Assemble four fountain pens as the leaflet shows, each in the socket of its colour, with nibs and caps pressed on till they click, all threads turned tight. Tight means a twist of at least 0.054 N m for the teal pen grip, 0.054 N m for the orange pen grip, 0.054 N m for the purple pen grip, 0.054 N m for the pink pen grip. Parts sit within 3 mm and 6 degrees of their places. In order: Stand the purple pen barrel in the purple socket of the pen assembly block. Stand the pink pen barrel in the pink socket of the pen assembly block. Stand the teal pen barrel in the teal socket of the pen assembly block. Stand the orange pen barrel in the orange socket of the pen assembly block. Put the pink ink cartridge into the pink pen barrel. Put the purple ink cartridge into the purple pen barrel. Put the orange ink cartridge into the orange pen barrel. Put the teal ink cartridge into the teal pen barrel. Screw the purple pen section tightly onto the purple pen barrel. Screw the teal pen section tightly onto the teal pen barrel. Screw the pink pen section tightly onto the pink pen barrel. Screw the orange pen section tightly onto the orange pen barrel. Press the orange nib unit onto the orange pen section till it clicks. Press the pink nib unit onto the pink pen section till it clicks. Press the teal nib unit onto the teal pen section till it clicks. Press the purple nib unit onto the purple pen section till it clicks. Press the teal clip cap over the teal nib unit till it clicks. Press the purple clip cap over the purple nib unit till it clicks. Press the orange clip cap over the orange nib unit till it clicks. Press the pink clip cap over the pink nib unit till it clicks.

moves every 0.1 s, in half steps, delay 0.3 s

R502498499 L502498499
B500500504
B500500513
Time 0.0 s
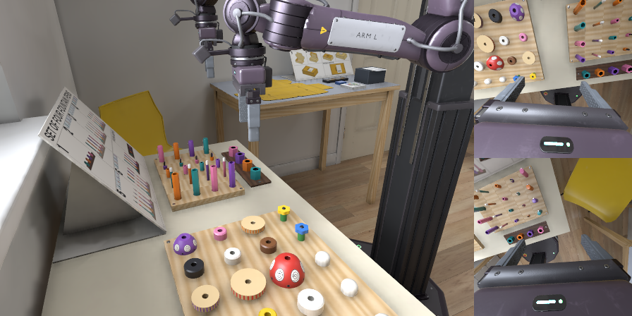C525 R480546490500600500487500599110e519448546 L506560400500600500487500599110e594520400

B500500526
B500500539
B500500550
B500500559
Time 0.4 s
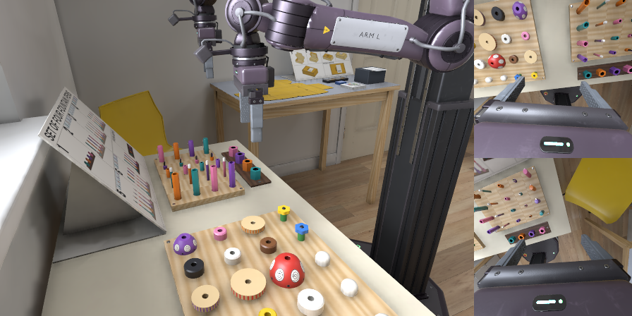C525 R479546487500600500484500599110e517448545 L508560398500600500484500599110e595520400

L502500499 B500500566
B500500570
B500500573
B500500573
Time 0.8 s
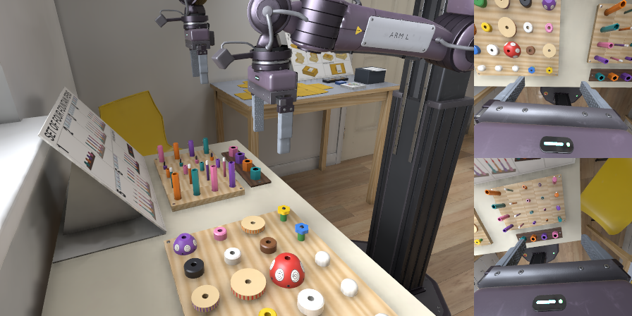C525 R474546465500600500468500595110e504448530 L517560382500600500468500595110e603520399

B500500570
B500500564
B500500558
B500500549
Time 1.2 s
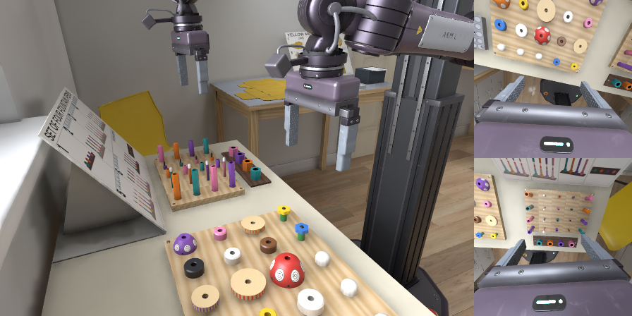C525 R474546436500600500448500585110e488448506 L535560364500600500447500585110e614520399

B500500538
B500500526
B500500513
hold
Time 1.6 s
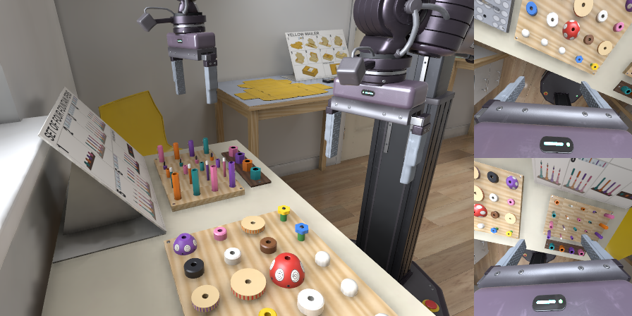C525 R479546414500600500434500575110e480448484 L550560354500600500434500575110e623520402

hold
hold
hold
hold
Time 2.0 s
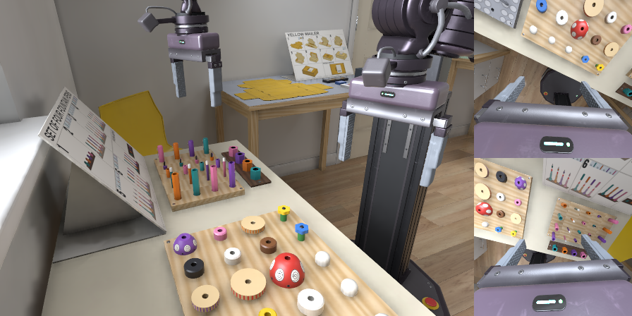C525 R480546409500600500431500573110e479448477 L554560352500600500431500573110e626520403

R526536518500482500460
R546576536499462502460
R553590542499456502460
R553588540498458499460
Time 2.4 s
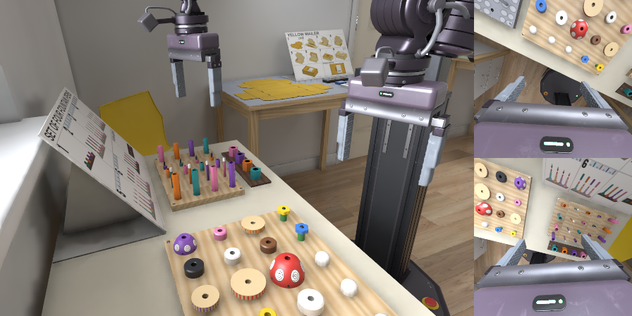C525 R480547410500600500430500571110e479448477 L554560352500600500431500573110e625520403

R550588537498458499460e505534495
R541586532500456500460e506532487
R526570518500456500460e505526481
R510548507500460500500
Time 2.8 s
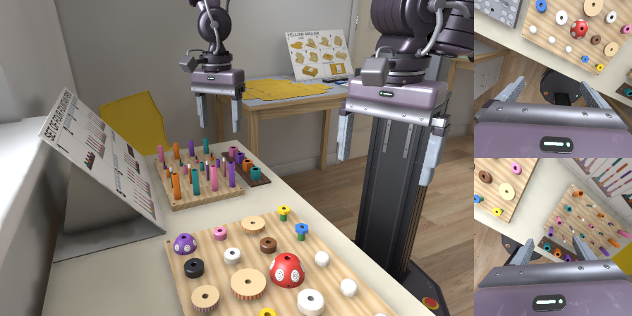C525 R492567419500600500411500545070e479456480 L554560352500600500431500573110e625520403

R502522501499476502500
R502506501
R502498501500500500500
hold
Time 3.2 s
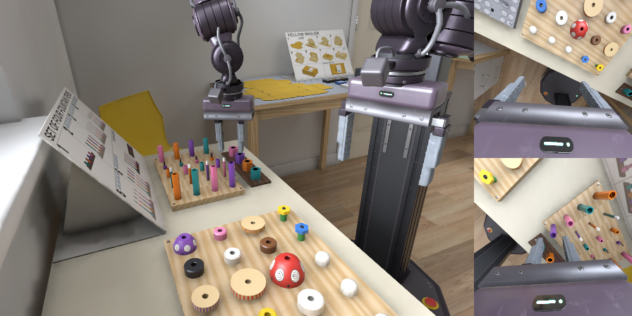C525 R496581422500600500401500515031e481462476 L554560352500600500431500573110e625520403

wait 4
R504498501
hold
hold
hold
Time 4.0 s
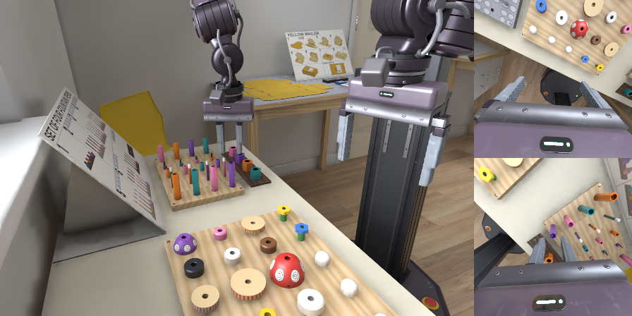C525 R496581422500600500401500514030e481462476 L554560352500600500431500573110e626520403

R502520501
R502542501
R502550501
R502546501
R502526501
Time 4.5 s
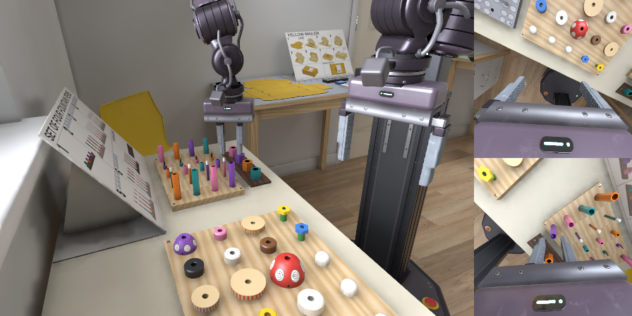C525 R496583422500600500401500514030e481463476 L554560352500600500431500573110e625520403

R502506501
hold
hold
R502498501500500500470
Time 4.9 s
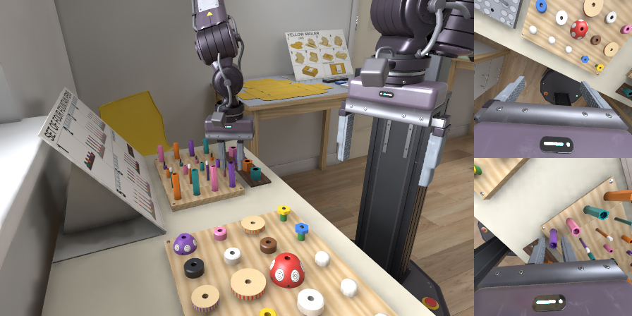C525 R496593422500600500401500514030e483469473 L554560352500600500431500573110e625520403

R502498501
hold
hold
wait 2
R502492501
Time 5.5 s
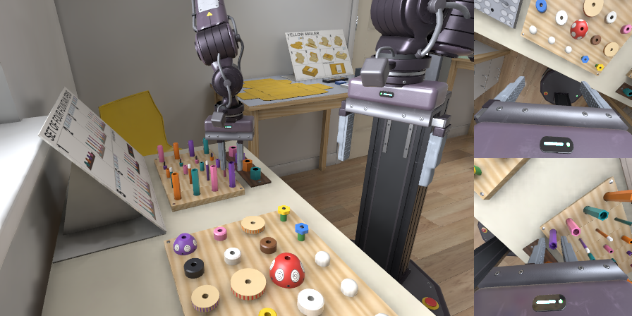C525 R496593422500600500401500514025e483469473 L554560352500600500431500573110e626520403

R502464501e492478506
R503434505e486458519
R507422533e487454548
R511428563e491456576
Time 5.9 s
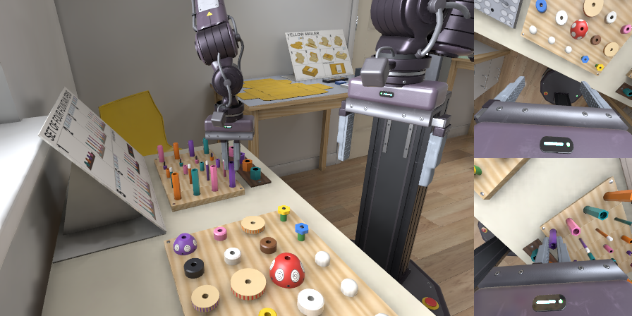C525 R496592422500600500401500514014e483469473 L554560352500600500431500573110e626520403

R513448589e502466592
R515470604e514480608
R515492610e527494611
R516508608
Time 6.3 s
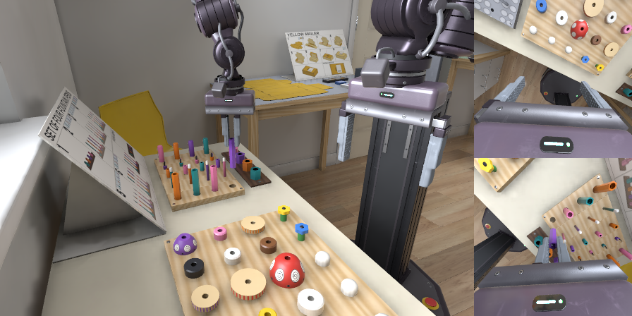C525 R497577429500600500401500514014e480459484 L554560352500600500431500573110e625520403

R513532595
R512552576e525514546
R507544541e512516518
R503528513e497508495
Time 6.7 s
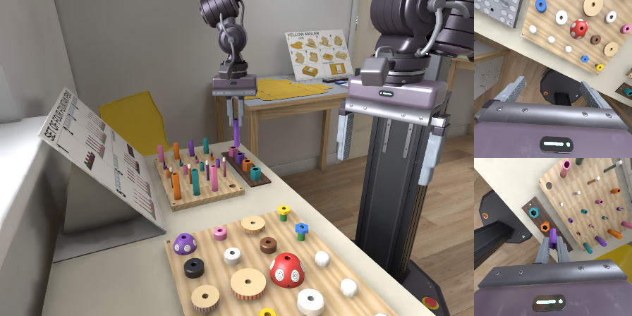C525 R500574453500600500401500514014e485456508 L554560352500600500431500573110e625520403

R502512499e496506493
Re499502498
hold
hold
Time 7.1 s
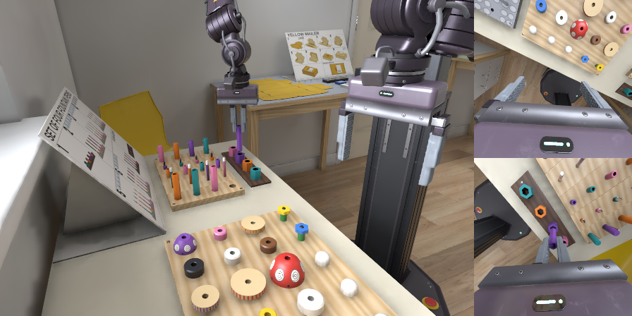C525 R501583463500600500401500514014e488458513 L554560352500600500431500573110e625520403

R502508501
R502520501
R502536501
R502544499
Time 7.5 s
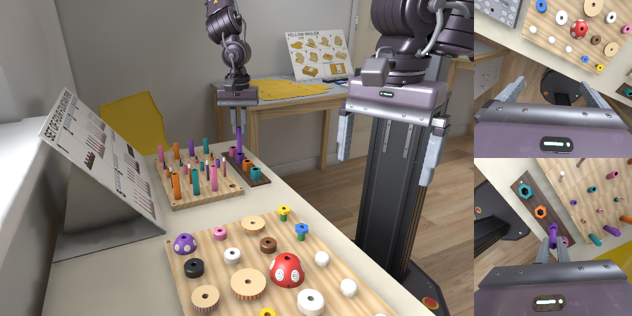C525 R501584463500600500401500514014e488458513 L554560352500600500431500573110e625520403

R502528499
hold
hold
R502498501
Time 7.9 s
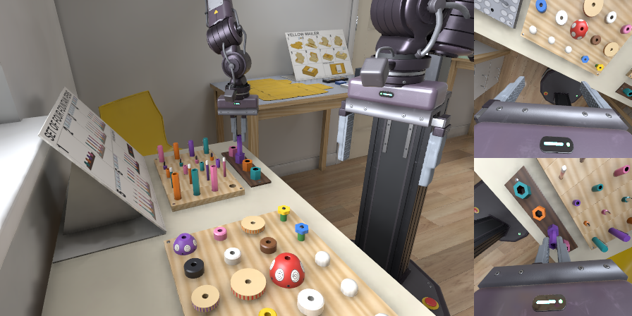C525 R501591463500600500401500514014e487463509 L554560352500600500431500573110e625520403

hold
hold
hold
R502498499500500500516
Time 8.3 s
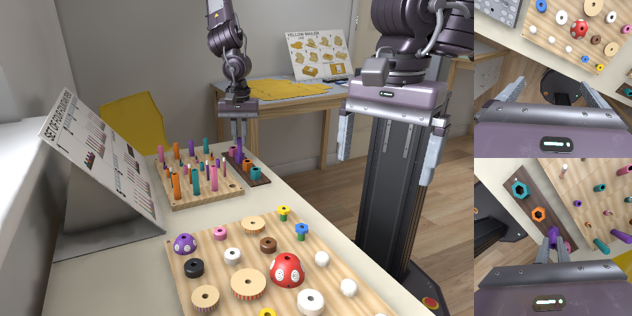C525 R501592463500600500401500514014e487463508 L554560352500600500431500573110e625520403

hold
R502498501
hold
hold
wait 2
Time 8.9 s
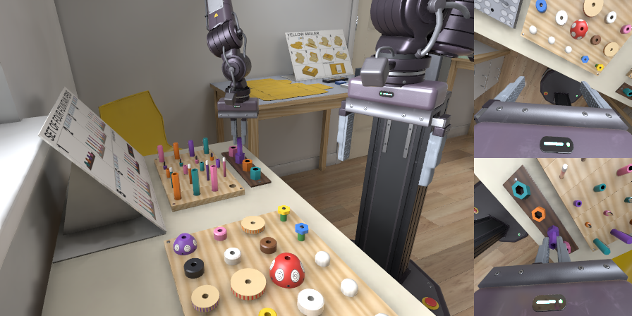C525 R501592463500600500401500514014e487463508 L554560352500600500431500573110e625520403

R502480501
R501458498
R489460464
R476474423
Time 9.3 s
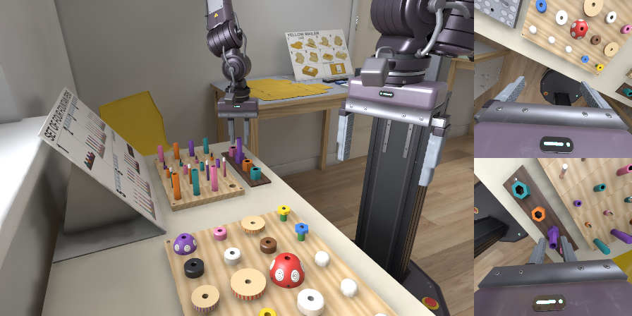C525 R501592463501600500401500514030e487463508 L554560352500600500431500573110e625520403

R466486399
R465494395e477516413
R467498395e482516408
R467500395499500502500e488518408
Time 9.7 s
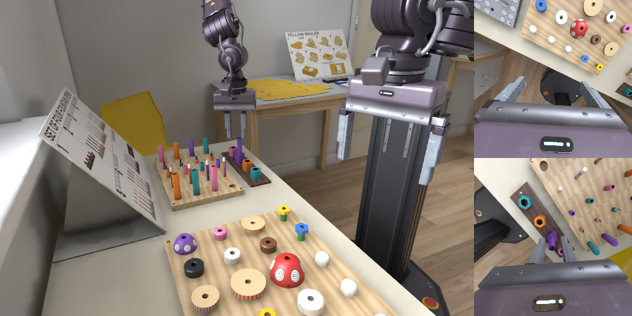C525 R498585455500600500401500514030e486461506 L554560352500600500431500573110e625520403

R470506400e496520410
R471514409e504524412
R481528441e510526434
R494542478e513528462
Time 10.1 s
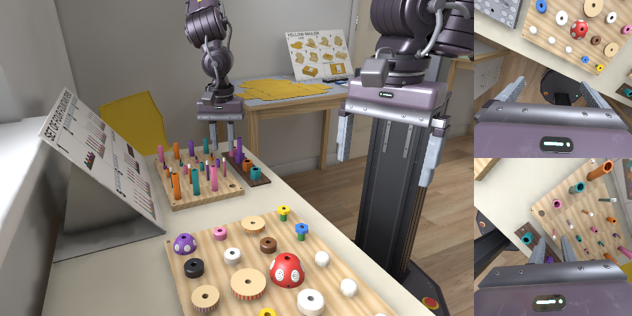C525 R489585431500600500401500514030e482465487 L553560352500600500431500573110e625520403

R502532501
R503510505
hold
R502498501
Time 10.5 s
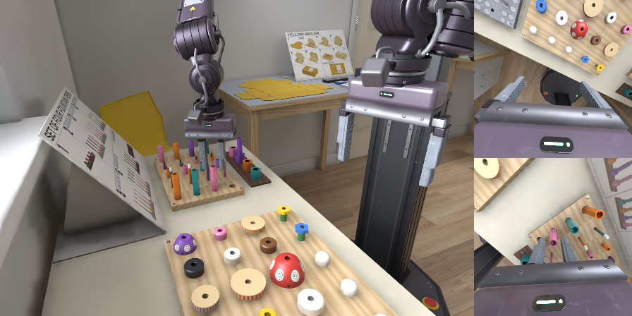C525 R485591418500600500401500515030e483471473 L554560352500600500431500573110e626520403

R502498501500500500470
hold
R502498501
hold
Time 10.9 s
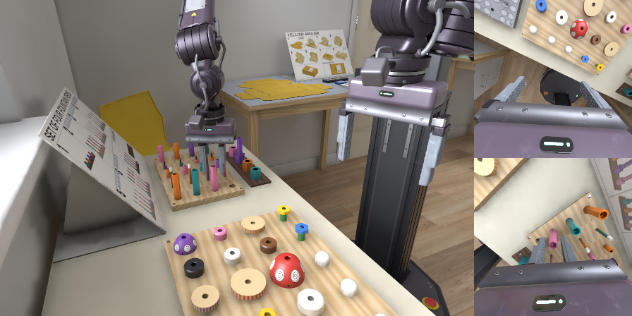C525 R485593418500600500401500514030e484471473 L554560352500600500431500573110e626520403

hold
hold
R502496501
R502470501
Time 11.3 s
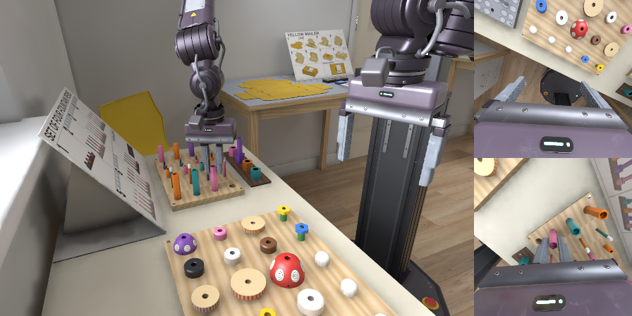C525 R485593418500600500401500514014e484471473 L554560352500600500431500573110e626520403

R502436501
R507420521
R512420547
R517438575e494456575
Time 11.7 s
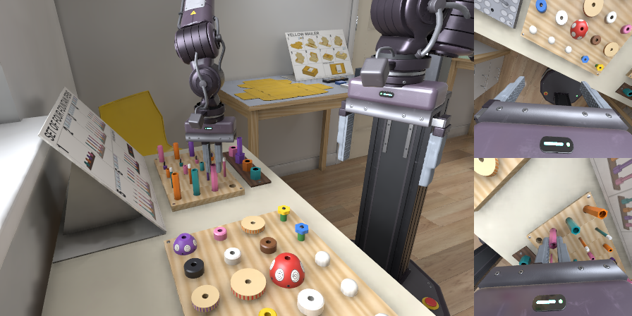C525 R485590418500600500401500514014e483470474 L554560352500600500431500573110e626520403

R519458595
R523478606
R521490610
R521500610
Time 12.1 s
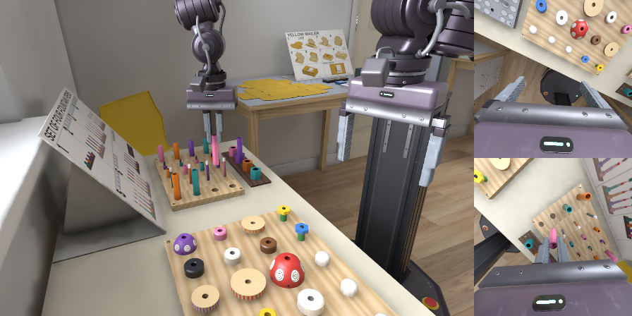C525 R487574427500600500401500514014e481460488 L554560352500600500431500573110e626520403

R523506606
R523518604
R522528601
R517538581
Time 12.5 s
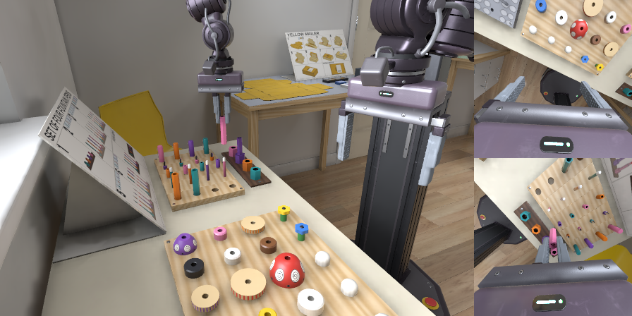C525 R491571452500600500401500514014e486455511 L554560352500600500431500573110e625520403

R512542553
R507538527
R504526507
R502512499
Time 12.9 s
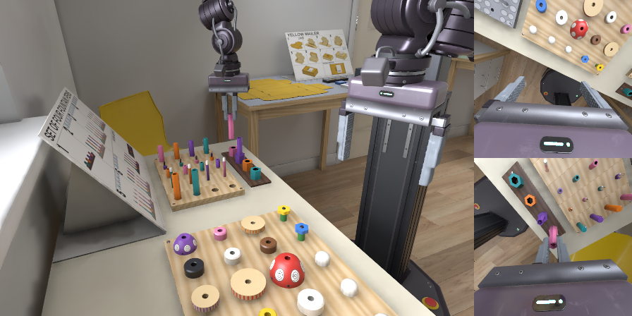C525 R495577473500600500401500514014e495453525 L554560352500600500431500573110e625520403

hold
hold
R502498501
R502500501
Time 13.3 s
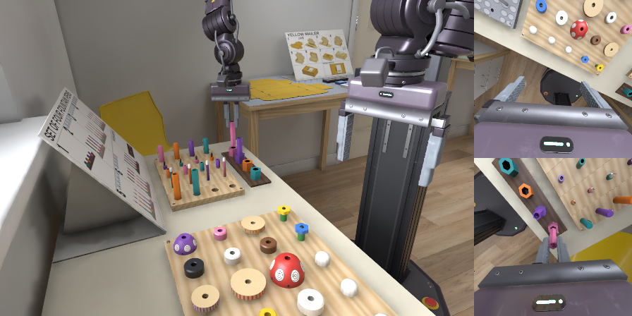C525 R496584476500600500401500514014e494454523 L553560352500600500431500573110e625520403

R501508498
R501516498
R502530501
R502544501
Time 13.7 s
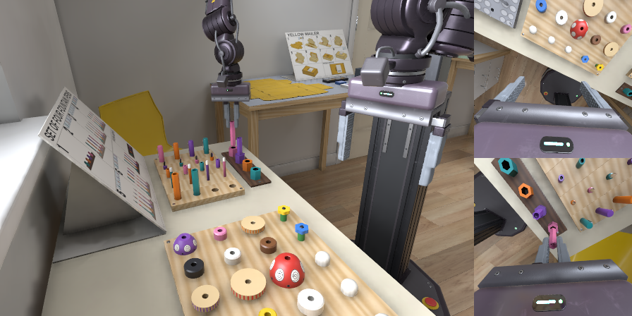C525 R496584477500600500401500514014e494454523 L554560352500600500431500573110e625520403

R502532501
R502510501
hold
hold
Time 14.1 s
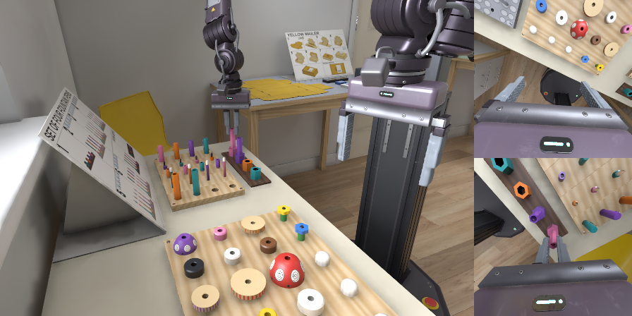C525 R496591476500600500401500514014e492458519 L554560352500600500431500573110e625520403

R504500501500500500516
hold
hold
hold
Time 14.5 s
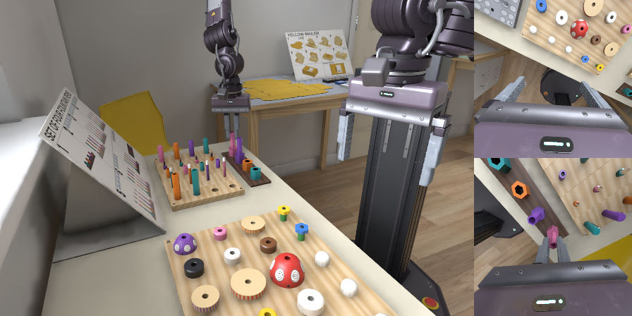C525 R496592476500600500401500514014e491459518 L554560352500600500431500573110e625520403

hold
hold
hold
R502478499
R501456498
